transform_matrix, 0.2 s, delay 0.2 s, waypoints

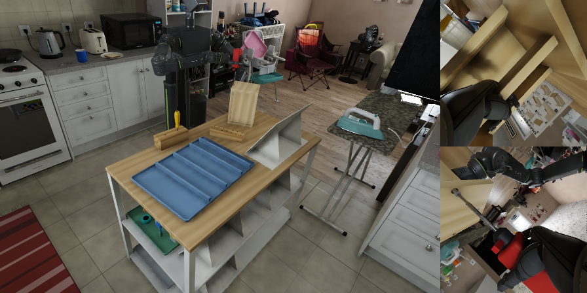R 557 -21 1195, 91 41 -5, -41 90 -12, 29, tips 8 0 106, 22 45 100, 4 38 100, -12 40 99, -25 50 90. L 616 72 935, 95 32 1, -32 94 11, 0, tips 17 -64 75, 20 -49 101, 5 -30 74, -9 -21 60, -24 -89 85. Base. Camera 1511 -1262 1646, -54 62 -57, 72 69 7
right matrix: 0.001 -0.412 0.911 0.557 -0.131 0.903 0.409 -0.021 -0.991 -0.120 -0.053 1.195; gripper: 0.029; thumb: 0.008 0.000 0.106; index: 0.022 0.045 0.100; middle: 0.004 0.038 0.100; ring: -0.012 0.040 0.099; little: -0.025 0.050 0.090
left matrix: -0.029 -0.316 0.948 0.616 0.107 0.942 0.317 0.072 -0.994 0.111 0.006 0.935; gripper: 0.000; thumb: 0.017 -0.064 0.075; index: 0.020 -0.049 0.101; middle: 0.005 -0.030 0.074; ring: -0.009 -0.021 0.060; little: -0.024 -0.089 0.085
base: 0.000 0.000 0.000

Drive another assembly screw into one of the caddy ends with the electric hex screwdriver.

right matrix: 0.007 -0.382 0.924 0.563 -0.117 0.917 0.381 -0.024 -0.993 -0.111 -0.038 1.180; gripper: 0.015; thumb: 0.010 0.023 0.108; index: 0.016 0.032 0.093; middle: 0.005 0.031 0.095; ring: -0.009 0.032 0.093; little: -0.020 0.042 0.087
left matrix: -0.029 -0.333 0.943 0.617 0.079 0.939 0.334 0.072 -0.996 0.084 -0.001 0.935; thumb: 0.024 -0.076 0.051; index: 0.018 -0.035 0.095; middle: 0.005 -0.025 0.064; ring: -0.010 -0.018 0.053
base: 0.000 0.001 0.000
